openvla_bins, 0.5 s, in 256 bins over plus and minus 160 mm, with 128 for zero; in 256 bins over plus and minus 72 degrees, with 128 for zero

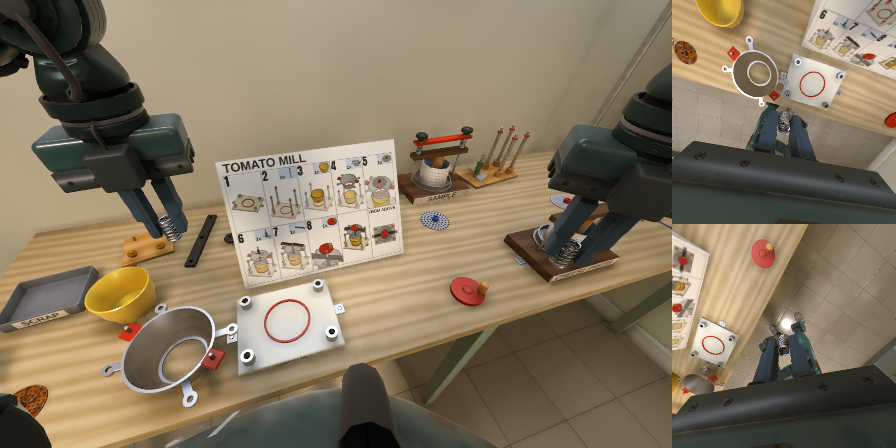R 258 26 290, 0 74 67, 87 34 -37, 17. L -207 0 323, 0 75 67, 94 -23 25, 17. Base. Head 5 42. Camera 548, 0 -74 -67

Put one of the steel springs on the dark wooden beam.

128 128 128 128 128 128 31 128 128 128 128 128 128 32 88 87 114 128 128
